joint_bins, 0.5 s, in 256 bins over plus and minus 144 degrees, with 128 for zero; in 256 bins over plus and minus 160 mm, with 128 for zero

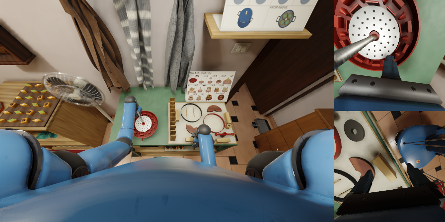R joints 1 -18 109 0 -90 -71, 320 -220 100, 0 0 -100, -94 35 0, 94. L joints 4 16 73 0 -88 -13, 531 249 105, 1 0 -100, 16 99 0, 0. Torso joints 810. Base. Head 0 61. Camera 96 -1 958, 49 0 -87, 0 -100 0

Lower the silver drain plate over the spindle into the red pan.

128 128 128 128 128 128 254 136 117 142 129 127 123 0 128 128 128 128 128 128
